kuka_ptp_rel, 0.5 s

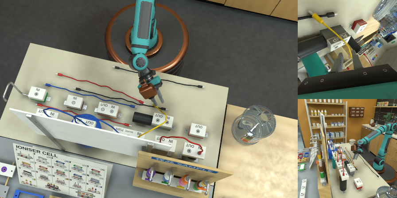R joints -19 -12 126 73 35 -61, 582 312 934, 46 74 -49, -60 67 44, 27. Base. Camera 1116 418 2494, -32 -10 -94, -43 90 5

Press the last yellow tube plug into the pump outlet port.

PTP_REL {A1 -4.37, A2 -1.52, A3 5.33, A4 -4.61, A5 0.95, A6 12.19}
